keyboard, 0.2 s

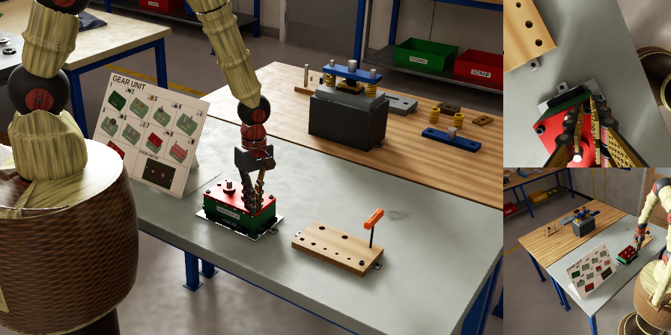R 7 883 1339, 0 100 0, -86 0 -51, 10. Base. Camera 981, 0 50 87, 100 0 0

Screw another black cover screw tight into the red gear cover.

> a1 e25 x10
